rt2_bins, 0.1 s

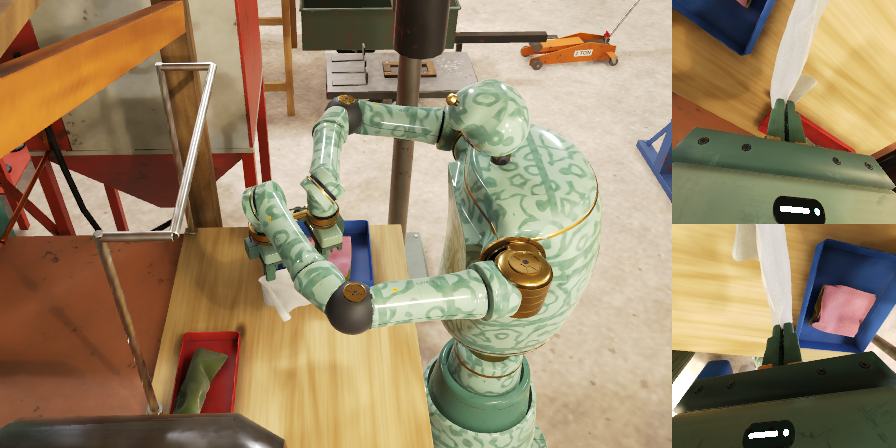R 428 21 198, 3 -5 -100, 40 -92 6, 3. L 540 66 197, 2 -6 -100, -39 92 -6, 2. Base. Camera 403 1072 1235, 0 -75 -66, -100 1 0

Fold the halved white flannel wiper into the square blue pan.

0 130 117 131 128 126 138 255 128 122 130 127 128 139 255 128 128 128
